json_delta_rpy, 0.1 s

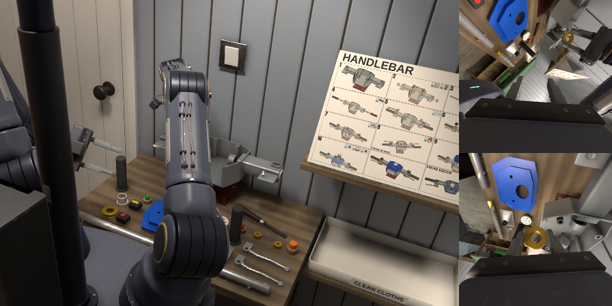R 540 41 210, -11 -38 -92, 96 20 -20, 47. L 320 164 234, 38 -87 -32, 64 0 77, 50. Base. Camera -473 -458 850, 81 31 -50, 40 -91 9

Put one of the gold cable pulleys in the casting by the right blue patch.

{"right": {"position": {"x": 18.8, "y": -18.3, "z": 1.9}, "rotation": {"roll": -3.5, "pitch": -3.3, "yaw": -1.5}, "grip": 0.34}}
